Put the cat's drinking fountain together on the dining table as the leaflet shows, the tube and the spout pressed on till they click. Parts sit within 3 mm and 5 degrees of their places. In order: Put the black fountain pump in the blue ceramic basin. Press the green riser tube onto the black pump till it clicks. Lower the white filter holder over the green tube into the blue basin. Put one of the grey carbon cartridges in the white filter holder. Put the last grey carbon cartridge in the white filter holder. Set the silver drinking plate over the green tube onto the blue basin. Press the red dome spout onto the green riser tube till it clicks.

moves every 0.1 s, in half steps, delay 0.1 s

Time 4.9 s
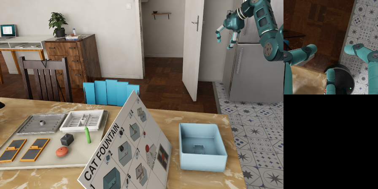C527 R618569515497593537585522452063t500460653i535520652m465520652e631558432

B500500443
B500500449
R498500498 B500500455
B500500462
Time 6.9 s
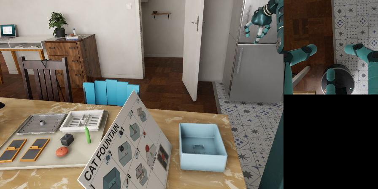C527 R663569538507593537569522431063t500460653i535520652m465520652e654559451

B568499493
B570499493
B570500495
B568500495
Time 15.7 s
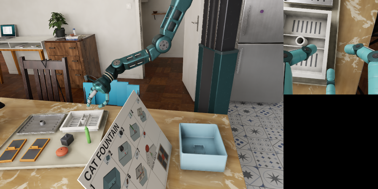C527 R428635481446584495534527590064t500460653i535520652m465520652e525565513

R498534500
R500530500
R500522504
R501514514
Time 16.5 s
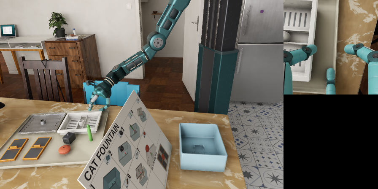C527 R427643486446584494534528590062t500460653i535520652m467519652e518562513

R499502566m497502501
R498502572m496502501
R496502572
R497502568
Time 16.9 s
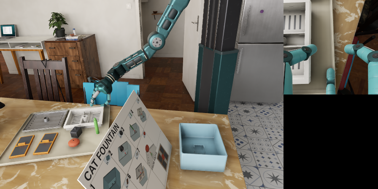C527 R426643499446584494534528590063t500460653i535520652m466519653e518562519

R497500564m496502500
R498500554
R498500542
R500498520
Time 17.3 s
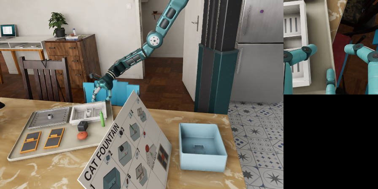C527 R426643511445584494534528590064t500460653i535520652m465520652e517561525

R500496504
R500496498
hold
hold
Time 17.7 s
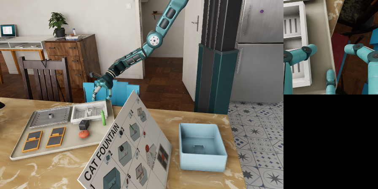C527 R426642513446584495534528590066t500460653i535520652m463521653e517561526

Rm501499500
R500496500m502499500
R498474500
R500452498502500498500m502499500
R503446488508492499500
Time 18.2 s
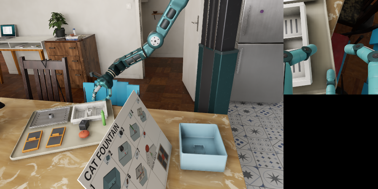C527 R426640513446584494534528590065t500460653i535520652m464521653e519563525

R508458479516484498500t500497500i503502500m498501500
R511476473523478496500t500491500i508504500m493504500
R513492469527474495500t500486500i512507500m488507500
R513498469527472495500t500485500i513508500m487508500
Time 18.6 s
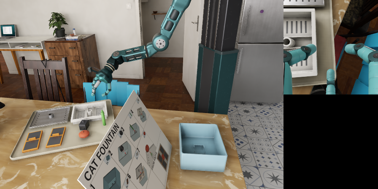C527 R427631509448585498525517595069t500457653i537521652m463521653e524566523

R511498469527472495500
R513494467527472495500
R514492465525470493500
R514494465525470493500
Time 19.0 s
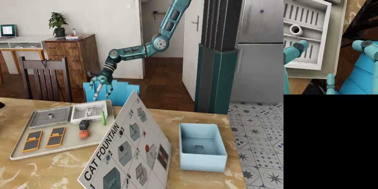C527 R430631503450587505505497600098t500442653i549529652m451529653e524565519

R512494465525470493500
R510496465523472490500
R508498465523472488500
R510500465525470489500
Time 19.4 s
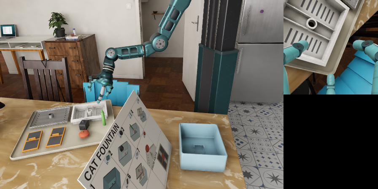C527 R433630496454588510483480596099t500442653i550529652m450529653e521564515

R514500465523470490500
R518498466523470490500
R524498466523470488500
R526500466523472488500
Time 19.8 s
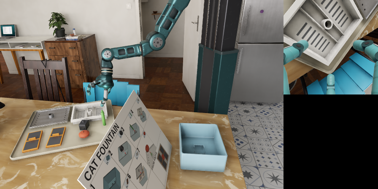C527 R436630488457589516460465585099t500442653i550529652m450529653e516560510

R527506469521472488500
R521506472517476490500
R516508480513482491500
hold
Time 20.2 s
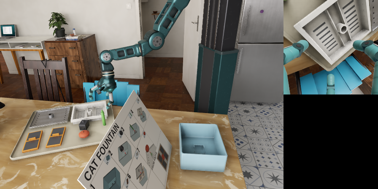C527 R441630482460589522442457569099t500442653i550529652m450529653e514558504

R502502498
R500500500500500500500
hold
R500502500
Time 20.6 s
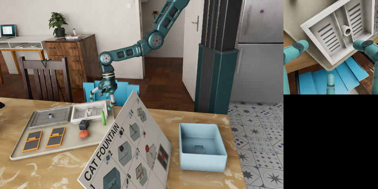C527 R442631481461589523438456565099t500442653i550529652m450529653e513557502

R500520500
R500536502
R502540502
R500532500
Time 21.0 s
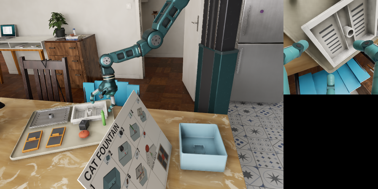C527 R442635481461589523438456565099t500442653i550529652m450529653e512556502

R504526500
R506520501
R514512503
R522504504
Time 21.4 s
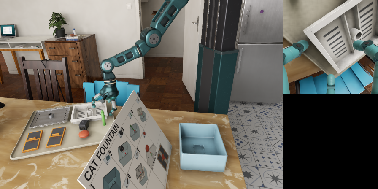C527 R443641481461589523438456565099t500442653i550529652m450529653e510554501

R533502508
R545502511502500498500t500498500
R557502514
R565502517502500498500t500497500
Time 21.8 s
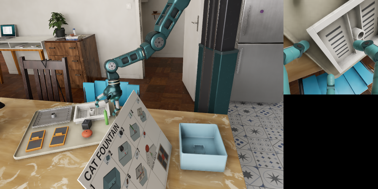C527 R448641482461589523438456565098t500444653i550529652m450529653e518560503

R573502518502500496500t500496500
R577502518
R576502520
R576502520504500496500t500496500
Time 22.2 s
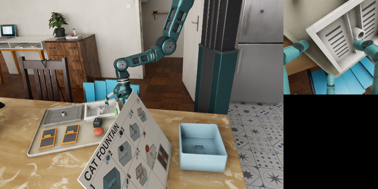C527 R462641485462589524438456565099t500443653i550529652m450529653e532568508

R577502518
R577504518
R579504518502500498500t500497499
R579504518502500496500
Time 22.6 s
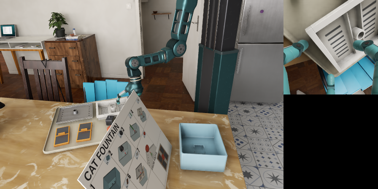C527 R477641489463589525438456565099t500442653i550529652m450529653e547572514

R578502520
R576502520502500496500
R573502518
R565502515502500498500t500498500
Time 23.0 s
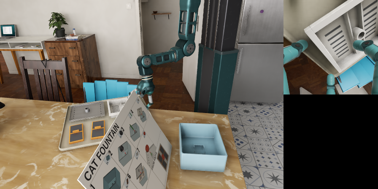C527 R493641493465590526437457565100t500441652i550529652m450529653e560574520

R553502514502500498500
R541500510
R520498504502500498500
R502496500
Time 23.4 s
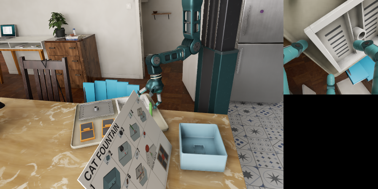C527 R504641496466590527437457565100t500441652i550529652m450529653e569573525

Rt500500501
Rt500502501
hold
hold
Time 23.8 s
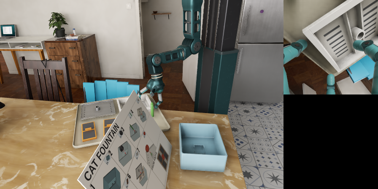C527 R505641496466590528437456564100t500440653i550529652m450529653e569573525

R500476500
R498452498t500502500i497498501m502499500
R491440493496498500500t500508500i492496501m507496500
R479440486490496497500t500511500i489494500m510494500
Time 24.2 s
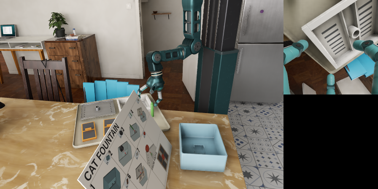C527 R505636496466590527437457564099t500442653i550529652m450529653e569573526

R459450472481492494500t500510500i490494500m510494500
R440464456473490493500t500509500i496498500m504498500
R434474443471488493500t500505500i496498500m504497500
R441480431469486493500t500503499i495497499m505497499
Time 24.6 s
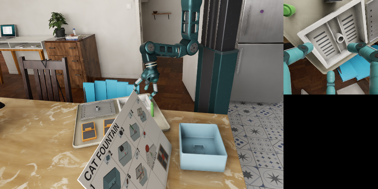C527 R497626489468594513432467566075t500453653i539523653m460523653e562574521

R458498421469484493500t500512497i482490496m517490496
R477516417472484495500t500504499i497498499m503498499
R489522429478488498500t500499501i503502501m497501501
R496518445482490498500
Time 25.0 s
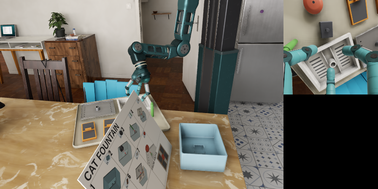C527 R487625473473596490424485563053t500463651i528516651m471517650e550573516

R499512472t500496501
hold
R502500500
hold
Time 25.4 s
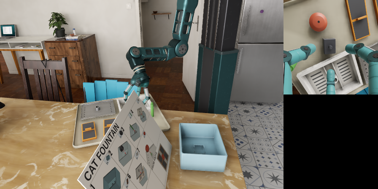C527 R487628465474595481421491561068t500457653i536521653m463521653e548572514

R500502500500500498500t500504500i497498500m503499500
R494510497505500492500t500506500i495497500m504497500
R491516493512500485500
R487522491516500480500t500506500i495497500m505497500
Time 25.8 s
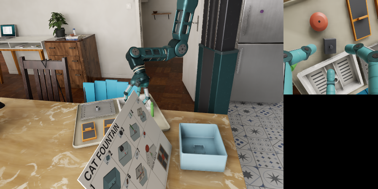C527 R487628465476596482421492561064t500460653i534520653m465520653e546572514

R485526490516500478500t500505500i496498500m505497500
R487526491516500478500t500504499i496498499m504498499
R487526493514500479500t500509498i489494497m510494497
R490530495512502485500t500501500i499500500m501499500
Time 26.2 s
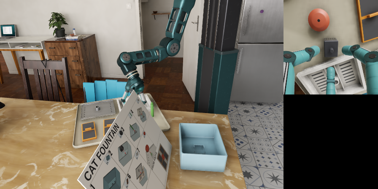C527 R484634463492599494420497560051t500466653i529517653m470517652e534568507

R494532495507502491500t500498501
R498530498503500494500t500496501
R500524500
R500520496
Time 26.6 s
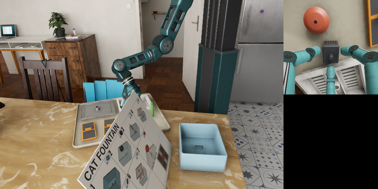C527 R483640463500600500420500560048t500467653i528516652m472516652e525564502

R499514492
hold
hold
Rm499501500
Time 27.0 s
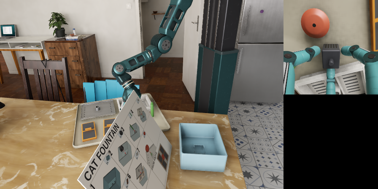C527 R483643462500600500420500560049t500467653i528516652m472516652e524563501

Rt500503500i498499500m502499500
Rt500505500i496497500m504498500
Rt500505500
Rt500505500i496497500m504498500
Rt500501500i499499500m501499500
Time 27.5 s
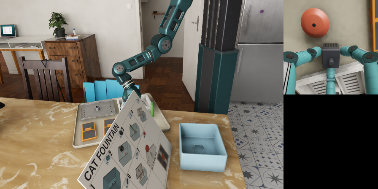C527 R483643462500600500420500560043t500471653i526515653m474515652e524563501

Rt500507497i491495496m509495496
Rt500513494i483490492m517490492
Rt500517493i479488490m521488490
hold
Rm518489491
Rm518490492
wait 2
R500474498
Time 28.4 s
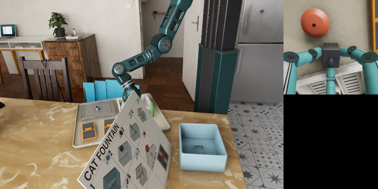C527 R483644462500600500420500560037t500473652i524514652m477513651e524563501

R509446495
R536434484
R565438471502498500500
R583450454
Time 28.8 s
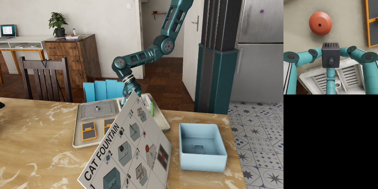C527 R486635460500600499420500560037t500473652i524514652m477513651e529565503

R589462441
R586476429
R581484420498500500500
R577486418
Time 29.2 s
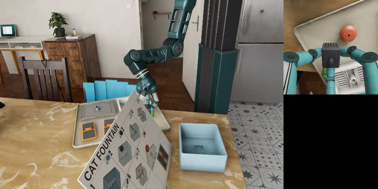C527 R504626448500600501420499560037t500473652i524514652m477513651e539569502

R577482418
R577476418
R579474422
R582474424498502500500
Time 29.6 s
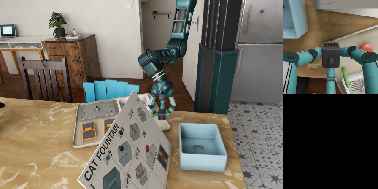C527 R520622431499600500420499560037t500473652i524514652m477513651e544568496

R582478424
R580496424
R576518424
R570542427498502498500i481488490
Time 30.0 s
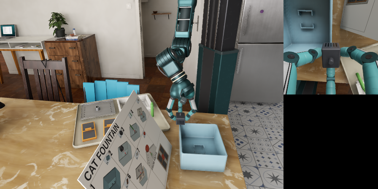C527 R538619415499600500420499560037t500473652i524514652m477513651e548566487

R559556432498502500500
R544554446i481487490
R530542461
R516522480498502500500i481487490
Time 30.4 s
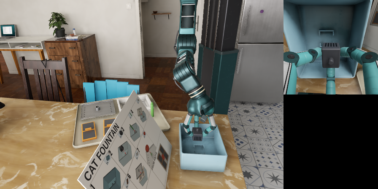C527 R551629400499600500421499561037t500473652i524514652m477513651e551560475

Ri481487490
R498500500i481487490
R498500502498500500500i481487490
Ri481487490
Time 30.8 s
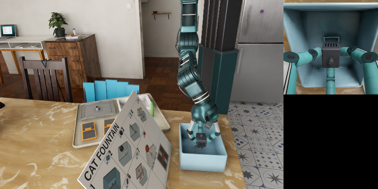C527 R553632398499600500421499562037t500473652i524514652m477513651e552558472

R498504502496500496500i481487490
R496508502493500493500i481487490
R496512502491500491500i481487490
R496512502491500491500i481487490
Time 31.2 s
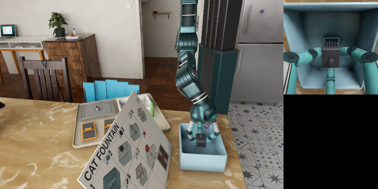C527 R553633398501600497421503562037t500473652i524514652m477513651e551559473

R496512504491500491500i481487490
R498512504491500491500i481487490
R496510504493500491500i481487490
R496510504493500491500i481487490
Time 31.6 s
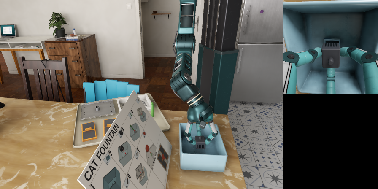C527 R552635398508599490422512561037t500473652i524514652m477513651e549560475

R498510502i481487490
R500512502i481487490
R500510500500498500500i481487490
R502510500i481487490m517491492
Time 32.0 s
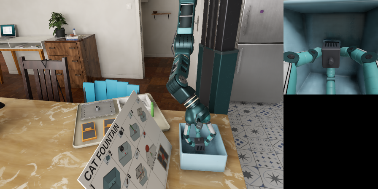C527 R552638398512598487423517561037t500473652i524514652m477513651e548560476

R500506500i481486490
Ri481486490
R496500504i481486490
R495500508i481486490
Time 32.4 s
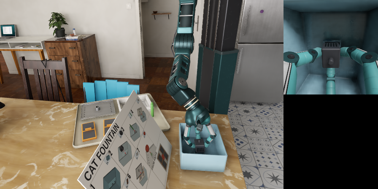C527 R552639398512598487422517560037t500473652i524514652m477513651e548559475

Ri481486490
R498500504504500504500i482486490
R500502500509500509500i482486490
R502504498511500511500i482486490
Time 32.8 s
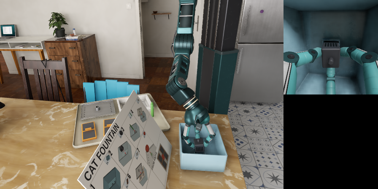C527 R551639399511599488422516560037t500473652i524514652m477513651e548560475

R502506496513500511500i482486490
R502508496513500511500i482486490
R503508494509500509500i482486491m516491493
R503508494505500507500i482486491
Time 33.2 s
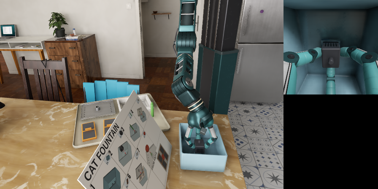C527 R552640398504600496421505561037t500473652i524514652m477513651e549556470

R502510496504500504500i482486490
R500508500i482486490
R500504500i482485490
Ri482485490
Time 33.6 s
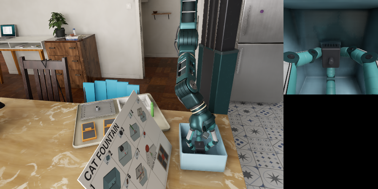C527 R552643398500600500421501561037t500473652i524514652m477513651e550553466

R500500500i482485490
Ri482485490
Rt500512495i486489493m512493495
Rt500504498i495496498m504498498
Rt500499500i501500500m499500500
Rt500499500
Rt500498500i501501500m499501500
Rt500498500i502501500m498501500
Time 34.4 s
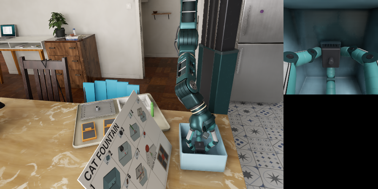C527 R552643398500600499421501561041t500471652i525515652m476514652e550553466

Rt500496500i503502500m496502500
Ri503502500
hold
Rt500498500m498501500
hold
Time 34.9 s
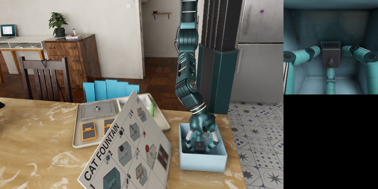C527 R552643398500600499421501561050t500466652i529517652m472516652e550553465

Rm499501500
Ri501500500m499501500
Rm499501500
Rm499500500
R500496500m500500501
R500478500
R500456500
R495440506498502500500
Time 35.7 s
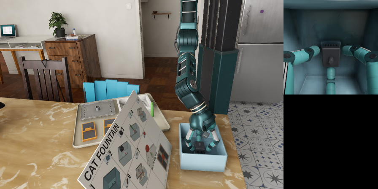C527 R552641398500600499421501561052t500466652i530517652m470517652e550554467

R489434513494504501500t500502500i498499500m502499500
R472442535488506503500t500503499i495497499m505497498
R458450556484510502500t500501500i499499500m501499500
R452460577481512504500t500504499i495497498m506496498
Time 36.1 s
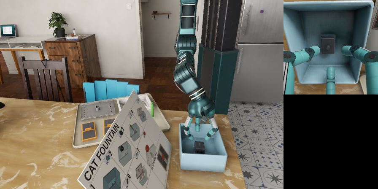C527 R549628401499600494422503563048t500467652i528516652m472516652e551562479

R451468587479512504500t500500501i501501501m499501501
R452484593481514506500
R450494593485514506500
R450502593489514505500
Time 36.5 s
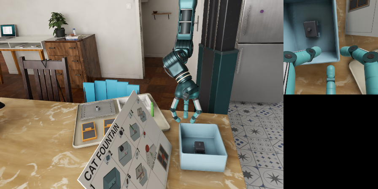C527 R539621418495598480428511569045t500468652i527515652m474515652e554571502

R450504593491516505500
R450502593495516506500
R450498593499516506500
R452496593502516504500
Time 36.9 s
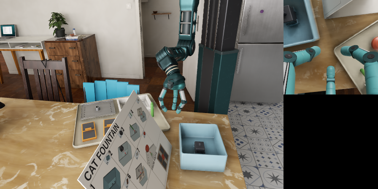C527 R528621437489596474436514576047t500468653i527516653m473516653e560574520

R452496593502516504500
R452498593501518506500
R454498592503518506500
R462498576504514504500
